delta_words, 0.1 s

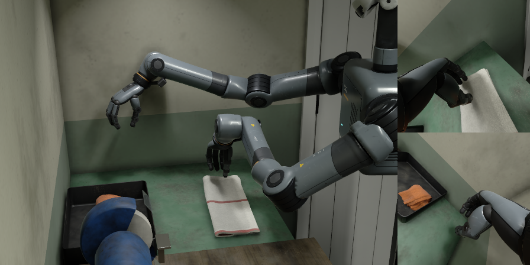R -256 664 1715, -7 100 -4, -92 -8 -38, 35, tips 17 21 124, 26 73 125, 6 73 125, -15 73 121. L 62 810 1657, 0 100 0, 26 0 -96, 36, tips 17 -21 123, 26 -73 125, 6 -73 125, -15 -73 121. Base. Camera 1732, -1 38 93, 100 2 0

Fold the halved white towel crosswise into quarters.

R left 13 up 7 away 2 tipleft 1 open 1t500500500i500501500r500500500 L down 3 away 29 cw 6 close 1t500500500i500500500r500500500 B500500500
